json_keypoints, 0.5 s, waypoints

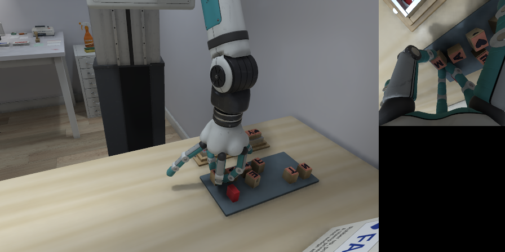R 591 172 39, 0 0 -100, 98 18 0, 24, tips 0 -30 147, 111 -36 130, 9 12 147, -9 13 147, -111 -36 130. Camera 995 -22 441, -82 23 -52, 25 97 4
{"arm": {"points": [591.1, 172.8, 159.0, 569.3, 168.5, 39.1, 612.7, 176.4, 39.0], "thumb": [0.0, -29.5, 147.1], "index": [111.2, -36.0, 129.5], "middle": [8.5, 12.4, 147.2], "ring": [-8.9, 12.8, 147.3], "little": [-111.2, -36.0, 129.5]}}

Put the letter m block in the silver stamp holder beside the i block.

{"arm": {"points": [591.0, 172.7, 160.8, 577.2, 169.9, 40.9, 604.5, 174.8, 40.8], "thumb": [0.0, -24.3, 145.2], "index": [111.6, -35.9, 129.5], "middle": [7.4, 7.1, 145.0], "ring": [-8.5, 8.7, 145.4], "little": [-111.6, -35.9, 129.5]}}
